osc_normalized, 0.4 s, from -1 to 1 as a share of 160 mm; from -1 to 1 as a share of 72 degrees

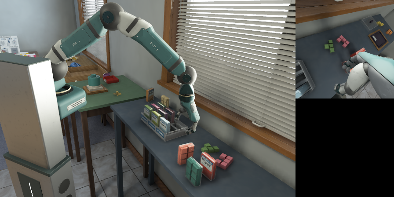R 239 -535 166, 22 50 -84, -25 -81 -54, 50, tips 15 14 124, 21 79 125, 4 79 125. Base. Camera -582 -727 643, 84 37 -39, 41 -91 2

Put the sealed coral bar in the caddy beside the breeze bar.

[-0.223, -0.228, -0.133, 0.095, 0.012, -0.266, -0.04, 0.000, 0.000, 0.000, 0.000, 0.000, 0.000, 0.000, 0.000, 0.000, 0.000, 0.000, 0.000]
